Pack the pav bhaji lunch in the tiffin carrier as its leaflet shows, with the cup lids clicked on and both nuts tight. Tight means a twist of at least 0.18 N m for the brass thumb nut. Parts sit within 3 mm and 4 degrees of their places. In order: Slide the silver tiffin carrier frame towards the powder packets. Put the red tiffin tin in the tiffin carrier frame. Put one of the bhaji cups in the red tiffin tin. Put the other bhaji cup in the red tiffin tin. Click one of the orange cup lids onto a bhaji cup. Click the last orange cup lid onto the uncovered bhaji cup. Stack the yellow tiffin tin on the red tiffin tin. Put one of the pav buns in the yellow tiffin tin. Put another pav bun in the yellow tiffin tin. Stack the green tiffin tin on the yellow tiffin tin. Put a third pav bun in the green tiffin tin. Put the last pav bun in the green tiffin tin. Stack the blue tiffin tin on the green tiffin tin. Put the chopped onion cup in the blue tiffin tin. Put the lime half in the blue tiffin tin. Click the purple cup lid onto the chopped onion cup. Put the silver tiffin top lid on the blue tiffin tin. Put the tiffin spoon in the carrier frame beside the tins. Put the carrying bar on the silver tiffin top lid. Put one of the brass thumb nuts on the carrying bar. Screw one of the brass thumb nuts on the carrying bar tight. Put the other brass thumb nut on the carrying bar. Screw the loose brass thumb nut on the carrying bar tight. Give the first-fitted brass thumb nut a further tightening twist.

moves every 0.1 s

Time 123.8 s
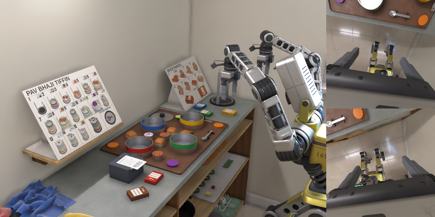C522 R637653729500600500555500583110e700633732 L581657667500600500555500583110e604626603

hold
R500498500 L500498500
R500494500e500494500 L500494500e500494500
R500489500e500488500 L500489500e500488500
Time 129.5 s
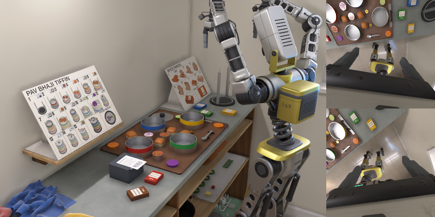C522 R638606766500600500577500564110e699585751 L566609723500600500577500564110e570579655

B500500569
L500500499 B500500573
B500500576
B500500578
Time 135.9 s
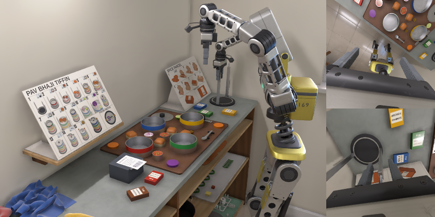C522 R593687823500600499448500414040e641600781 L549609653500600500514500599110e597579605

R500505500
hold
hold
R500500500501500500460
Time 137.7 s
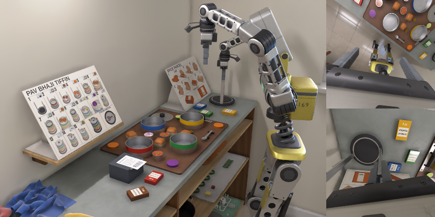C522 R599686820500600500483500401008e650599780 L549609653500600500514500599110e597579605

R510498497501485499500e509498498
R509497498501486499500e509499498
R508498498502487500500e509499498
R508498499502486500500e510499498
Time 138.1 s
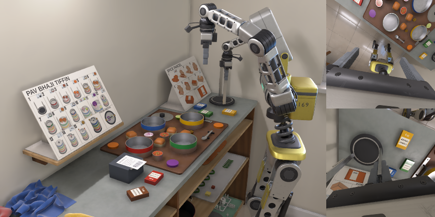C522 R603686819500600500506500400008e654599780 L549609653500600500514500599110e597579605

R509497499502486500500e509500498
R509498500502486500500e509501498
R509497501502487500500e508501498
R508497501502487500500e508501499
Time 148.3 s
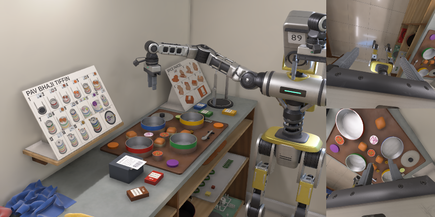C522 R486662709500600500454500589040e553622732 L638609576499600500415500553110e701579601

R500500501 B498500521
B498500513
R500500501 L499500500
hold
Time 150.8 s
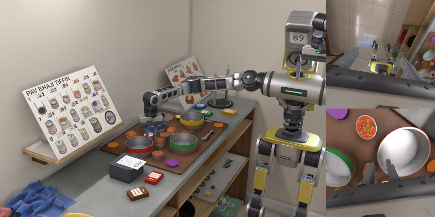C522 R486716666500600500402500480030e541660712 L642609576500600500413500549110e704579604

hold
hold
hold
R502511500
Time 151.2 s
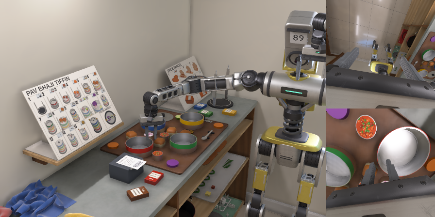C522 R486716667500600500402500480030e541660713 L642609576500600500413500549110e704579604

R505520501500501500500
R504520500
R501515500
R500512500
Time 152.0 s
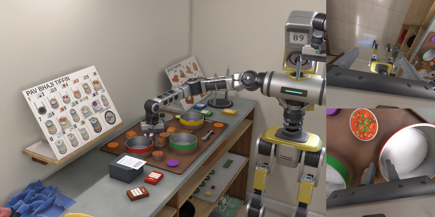C522 R487726667500600500402500481030e542662713 L642609576500600500413500549110e704579604

hold
hold
hold
hold
hold
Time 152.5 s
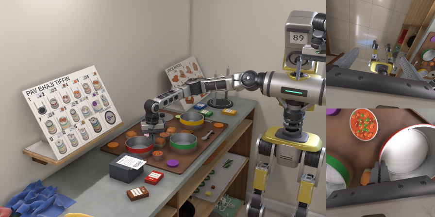C522 R487726667500600500402500481003e542662713 L642609576500600500413500549110e704579604

R500485500
R500469502
R502458508
R505454516500501500500
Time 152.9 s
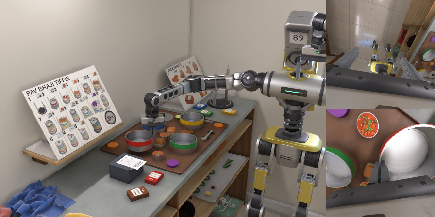C522 R487717668500600500402500481003e542657716 L642609576500600500413500549110e704579604

R508459527500502500500
R512466536500502500500
R514473541500503500500
R514476544500504500500
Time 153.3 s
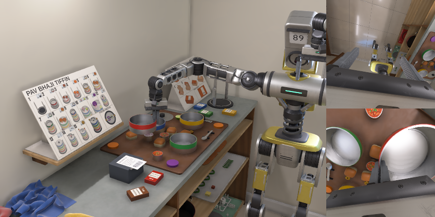C522 R492699683500600500401500484003e548634728 L642609576500600500413500549110e704579604

R514477545500503500500
R514477545500503500500
R514477546500503500500
R514478546500503499500
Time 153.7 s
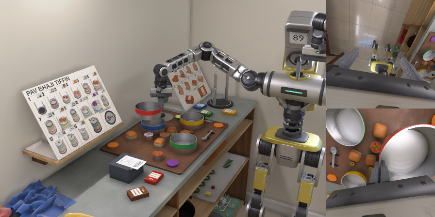C522 R498691700500600500401500489003e560617737 L642609576500600500413500549110e704579604

R514478545500503499500
R514478544501503500500
R514477544501503500500
R514477545500503500500
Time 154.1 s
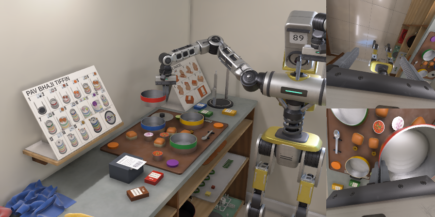C522 R505680723500600500400501494003e573611744 L642609576500600500413500549110e704579604

R514477545500503500500
R514478545501503500500
R514478544501503500500
R514478544500504500500e519495506
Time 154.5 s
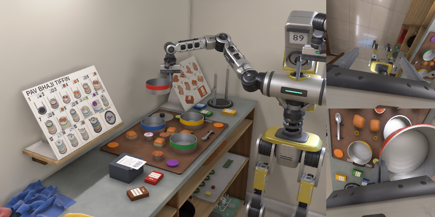C522 R511671741501600500400501498003e583609749 L642609576500600500413500549110e704579604

R513478544500503501500e516495504
R513478542500503501500
R511483533
R507488523501502500500
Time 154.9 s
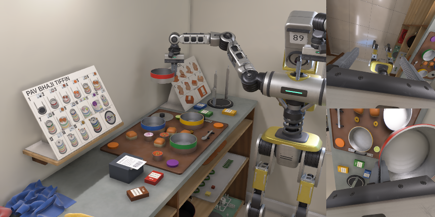C522 R517661761500600499400500503003e589609751 L642609576500600500413500549110e704579604

R503494512
hold
hold
hold
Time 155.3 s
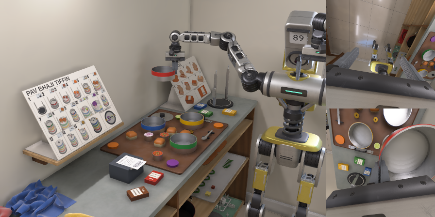C522 R518659764500600500400500504003e589609751 L642609576500600500413500549110e704579604

B504500496
B516500486
B531499472
R498499498 B544498461
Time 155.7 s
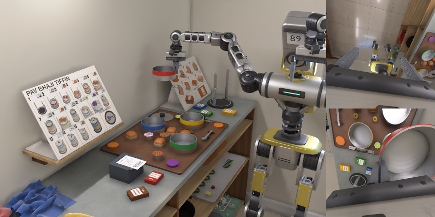C522 R519659765500600500400500510003e589609749 L632609570499600500416500554110e698579596

R499500499 L497502497 B551498455
B550498455
B543499462
B530499473
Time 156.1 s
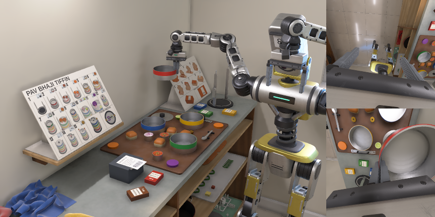C522 R520659765500600500403500522003e588609740 L607610557500600500423500564110e675579575

R500499501 B514500487
R500499501
hold
L502499500
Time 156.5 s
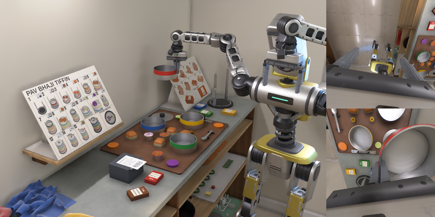C522 R521659765500600500403500524003e587609739 L605609557500600500424500565110e671579572

hold
hold
hold
hold
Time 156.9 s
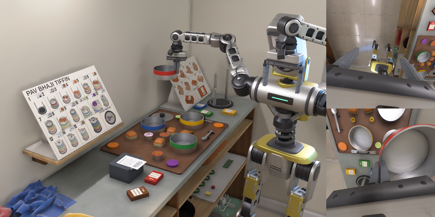C522 R520659765500600500403500524003e587609739 L605609557500600500424500565110e671579572

hold
hold
B500500495
B500500484
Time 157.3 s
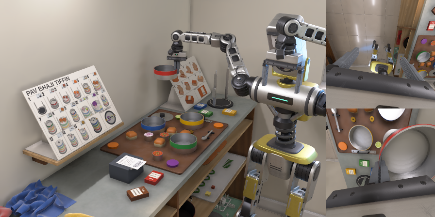C522 R521659766500600500403500524003e588609739 L604609557500600500425500566110e671579571

B500500470
R501500501 B500500458
L499500501 B500500448
R501499501 B500500439
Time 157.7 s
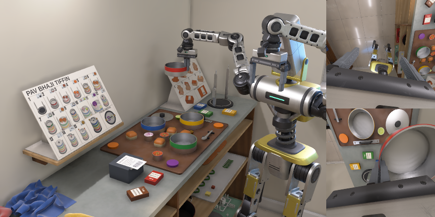C522 R536659780500600500407500536003e600609746 L594609563500600500433500574110e661579569

B500500433
B500500429
R501500501 B500500427
B500500428
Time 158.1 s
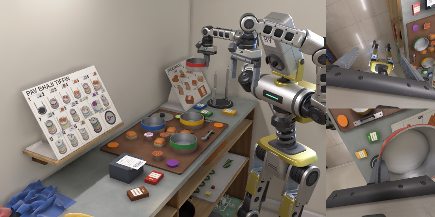C522 R568659802500600500417500555003e622609754 L576609577500600500451500587110e644579568

R500499500 B500500431
B500500437
B500500446
B500500456
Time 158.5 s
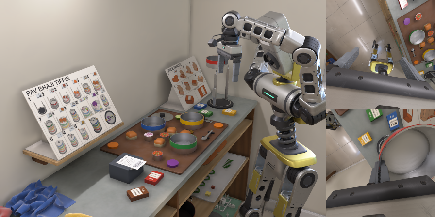C522 R602659815500600500430500572003e643609757 L563609594500600500470500595110e628579571

R499500499 B500500468
L500500499 B500500480
R498499500
R498499500
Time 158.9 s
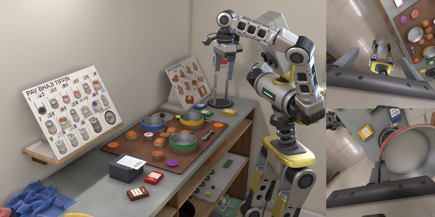C522 R611659817500600500434500575003e650609757 L560609598500600500475500597110e623579572

L500500499
hold
hold
R500502500
R499513501
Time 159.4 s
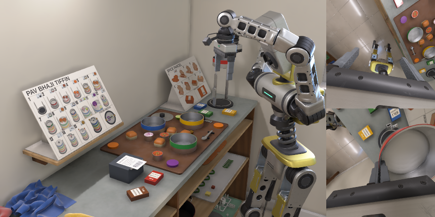C522 R610660817500600500434500575003e650609757 L560609598500600500475500597110e623579572

R498525501
R499533501
R500536501
R500537500
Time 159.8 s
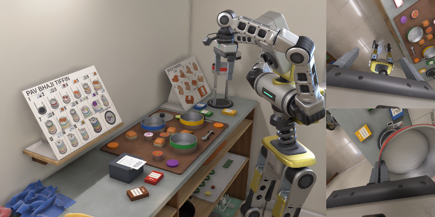C522 R610673818500600500434500575003e652614759 L560609598500600500475500597110e623579572

R500537500e502510504
R500536500
R500536500
R500537500
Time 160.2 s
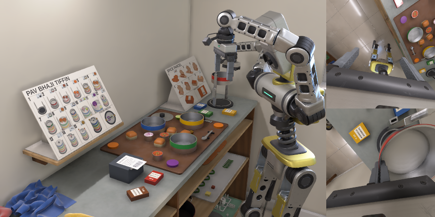C522 R610690818500600500434500575003e653620762 L560609598500600500475500597110e623579572

R500537500
R500536500
R500536499
R500536500
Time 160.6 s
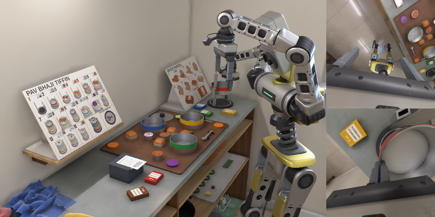C522 R610705817500600500434500575003e652627765 L560609598500600500475500597110e623579572

R500536500
R500531500
R500523500
R500512500
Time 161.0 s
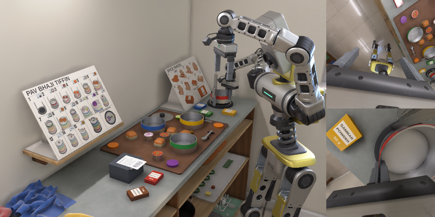C522 R610721817500600500434500575003e649633767 L560609598500600500475500597110e623579572

hold
hold
hold
R500502501
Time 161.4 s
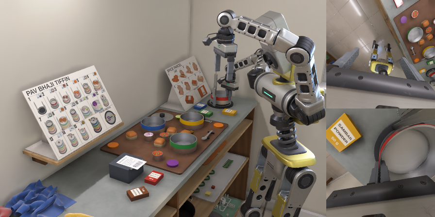C522 R610722817500600500434500575003e649633767 L560609598500600500475500597110e623579572

R499506501
R499507500e495502503
R500505500e497499501
R500502500
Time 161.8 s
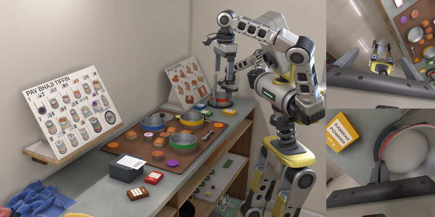C522 R609724818500600500434500575003e648634768 L560609598500600500475500597110e623579572

hold
hold
R500500500500500500519
hold
hold
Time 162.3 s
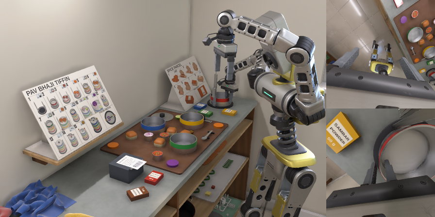C522 R609725818500600500434500575022e648634768 L560609598500600500475500597110e623579572

hold
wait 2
R500485500
R502470498
R513468490
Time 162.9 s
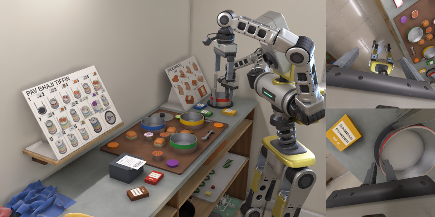C522 R610718817500600500434500575022e650631766 L560609598500600500475500597110e623579572

R522474479500500500540
R522485468499500500540
R513496460499500500528
R492501459499500501500
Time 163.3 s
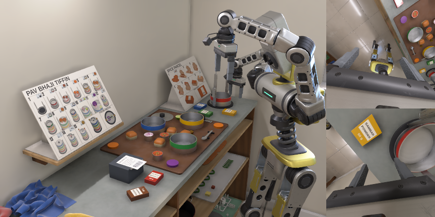C522 R618711804500600500434500575070e661622758 L560609598500600500475500597110e623579572

R472502461
R462502463498500501500
R460502464
R461502464498500501500
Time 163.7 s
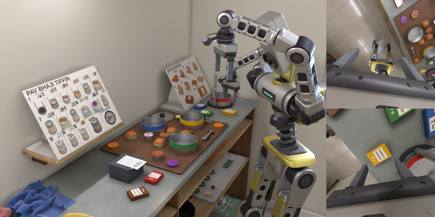C522 R603712787499600499434500575070e657618758 L560609598500600500475500597110e623579572

R461501465
R461501465499500502500
R460502465499500502500
R460501465
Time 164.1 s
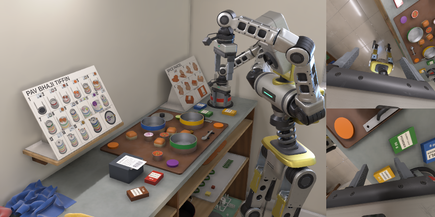C522 R585712772497600497434500575070e647617763 L560609598500600500475500597110e623579572

R461501465498500501500
R461502465
R461502465499500502500
R461501465499500502500
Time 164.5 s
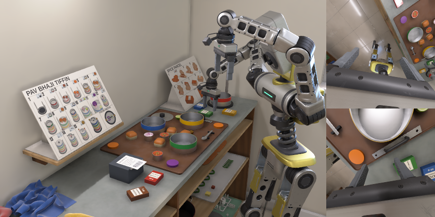C522 R568713756495600496434500575070e632622769 L560609598500600500475500597110e623579572

R461501465
R461501465499500501500
R460501465499500502500
R460501465499500502500
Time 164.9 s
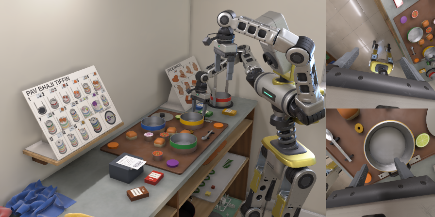C522 R550713740493600494434500575070e615633772 L560609598500600500475500597110e623579572

R461502465499500501500
R461502465499500501500
R461501465499500502500
R461501465499500502500
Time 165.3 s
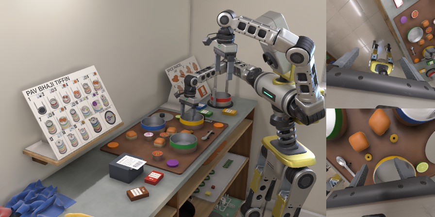C522 R535714727492599493434500575070e596649769 L560609598500600500475500597110e623579572

R461501465499500501500e458529478
R460501464499500501500
R460501465499500502500
R462502466499500502500
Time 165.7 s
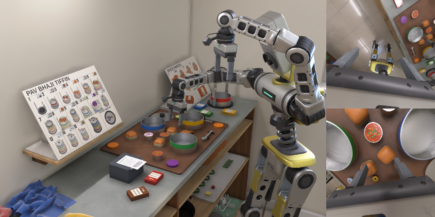C522 R517714711491599491434501575070e578661757 L560609598500600500475500597110e623579572

R464501467499500502500
R470501473
R479501482
R490501491
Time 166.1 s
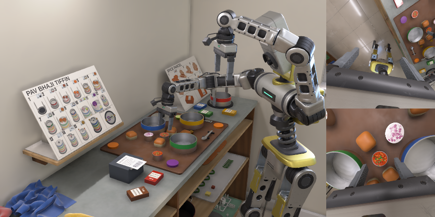C522 R502715697489599490434500575070e566665745 L560609597500600500475500597110e623579572

R497500497
hold
hold
R502510501499500501500
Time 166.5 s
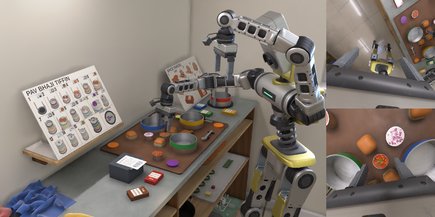C522 R501715696488599490434500575070e566666744 L560609598500600500475500597110e623579572

R504520501
R503524500
R501524500
R501520500
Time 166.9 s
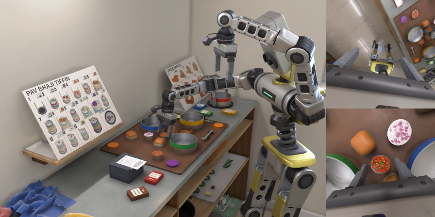C522 R502726696488599489434500575070e567669744 L560609598500600500475500597110e623579572

R500513500
R500509500
R500507500
R500504500
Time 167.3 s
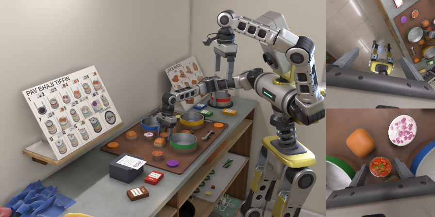C522 R502729696488599489434500575070e568671744 L560609598500600500475500597110e623579572

hold
hold
R500500500500500500460
R500500500500500500460
R500500500500500500460
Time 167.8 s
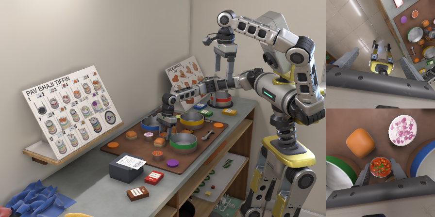C522 R502730696488599489434500575051e568671744 L560609598500600500475500597110e623579572

R500500500500500500490
R500500500500500500490
R500500500500500500490
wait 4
R501484501
R502468502
R505457508
